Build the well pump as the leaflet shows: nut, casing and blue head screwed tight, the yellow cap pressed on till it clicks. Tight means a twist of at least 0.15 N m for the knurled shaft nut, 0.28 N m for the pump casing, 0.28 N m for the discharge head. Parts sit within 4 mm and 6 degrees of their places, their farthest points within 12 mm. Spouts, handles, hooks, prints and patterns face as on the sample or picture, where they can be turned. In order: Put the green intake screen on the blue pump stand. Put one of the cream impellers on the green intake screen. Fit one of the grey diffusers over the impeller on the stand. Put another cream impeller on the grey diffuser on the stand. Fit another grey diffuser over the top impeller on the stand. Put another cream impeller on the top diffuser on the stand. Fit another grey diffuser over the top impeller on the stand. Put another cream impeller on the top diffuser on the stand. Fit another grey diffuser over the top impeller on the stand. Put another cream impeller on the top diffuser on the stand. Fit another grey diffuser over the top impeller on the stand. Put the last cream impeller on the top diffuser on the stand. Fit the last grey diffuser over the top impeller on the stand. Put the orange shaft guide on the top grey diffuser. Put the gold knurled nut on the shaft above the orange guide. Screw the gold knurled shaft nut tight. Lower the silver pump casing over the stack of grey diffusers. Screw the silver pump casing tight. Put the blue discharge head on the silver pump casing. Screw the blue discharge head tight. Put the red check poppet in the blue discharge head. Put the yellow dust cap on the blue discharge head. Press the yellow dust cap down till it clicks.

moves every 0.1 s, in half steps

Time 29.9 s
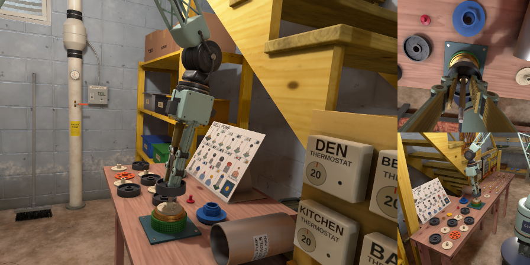C508 R483559419483598492541500409029e437386377

R499560498
R500542500
R500532500502500499510
R500520500
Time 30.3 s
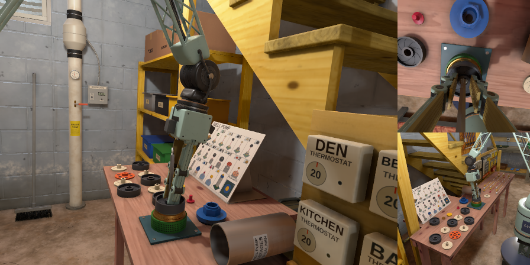C508 R483569419484598493541500409029e443390382

R500508500
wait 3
R500500500
hold
hold
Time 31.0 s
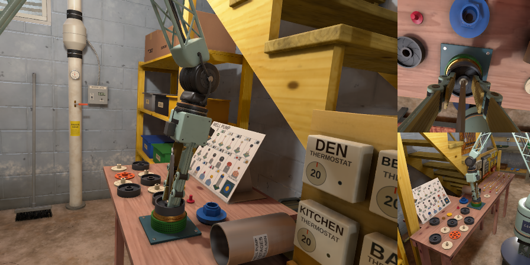C508 R483570419484598493541500409039e443391382

R506480503
R518462504
R544456497499498498500
R566468483501496497500
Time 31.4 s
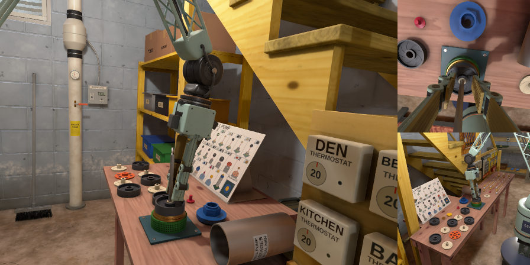C508 R487564419485599493542500409039e442389380

R558478451501494497500
R535482418502490495500
R519484399503488494500
R516484394502490492500
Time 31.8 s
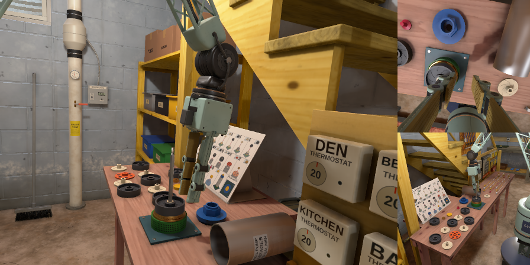C508 R496560408487599494546501411039e442386370

R516494394501490493500
R516502398499488494500
R521518400497490495500
R523532404495494496500
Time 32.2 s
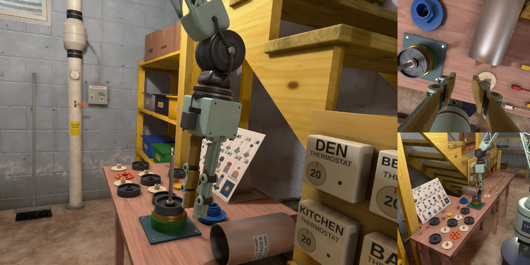C508 R500560384491600497553502416039e440383358

R524546414
R525552428
R519544447
R512532467
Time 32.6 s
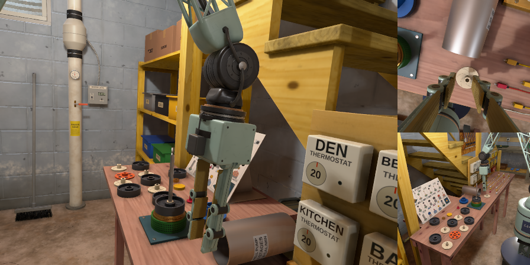C508 R505570369492600497554502416039e450387353

R503514485
hold
hold
hold
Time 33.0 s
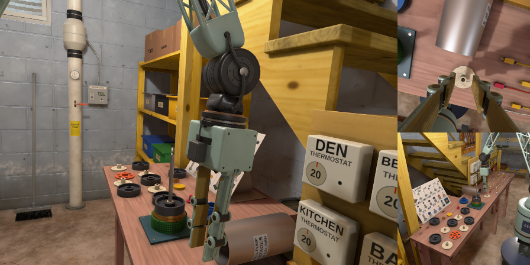C508 R506571367492600495554500416039e451387353

R494516497
R486532491500498500500
R485546490
R485550490
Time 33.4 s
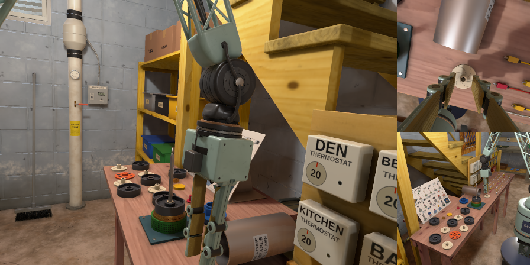C508 R504577365492600495555500417039e455390354

R490546494
R494536497500500500470
R497520499
R502510499
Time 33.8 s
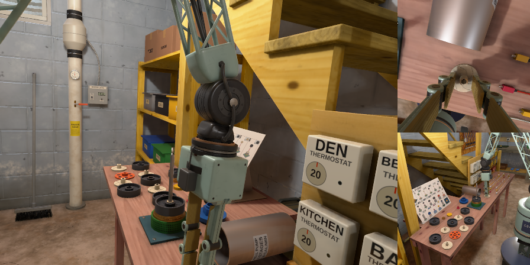C508 R502585365492600495555500417036e462393356

hold
hold
hold
hold
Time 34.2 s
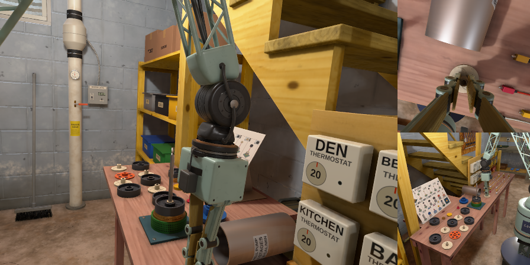C508 R502585364492600495555500417016e462393356

hold
R499474503
R498446508
R489420526500502500500
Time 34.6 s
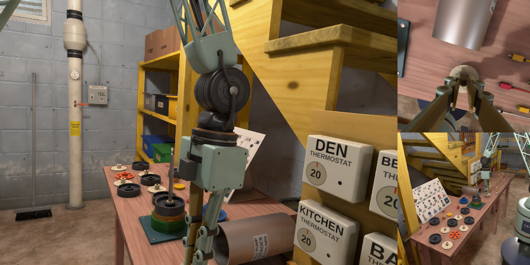C508 R502578366493600495555500416016e457390355

R483414545500506500500
R477408558501506502500
R476410565501506502500
R476412570502508504500
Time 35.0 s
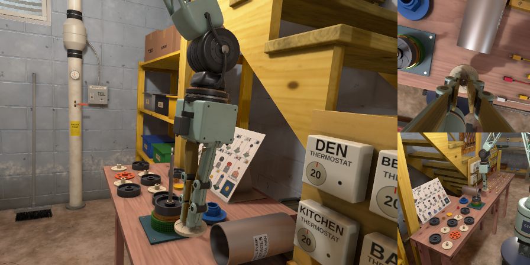C508 R498559378494600495551498414016e438382355

R474414571502508504500
R475414568502508504500
R475416568502508504500
R473414569503508505500
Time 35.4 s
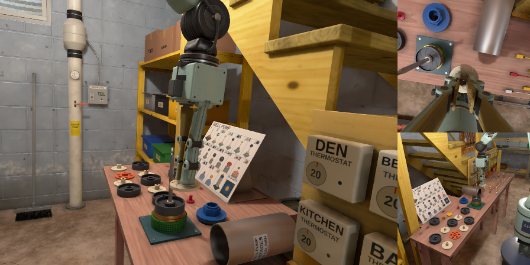C508 R493541392494600494546498411016e423377355

R474414571505508504500
R474416571504506503500
R473422573502506504500
R468444581502506504500
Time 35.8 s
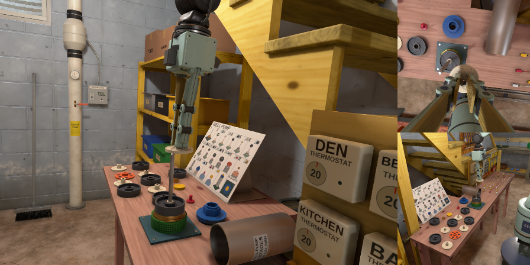C508 R487523407494600495542498409016e412375354

R468470585
R477502567
R487520539
R494520514
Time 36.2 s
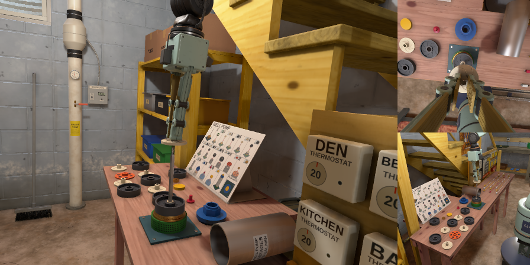C508 R483524418492600495541499409016e412375359

R497508504
hold
hold
R500516500
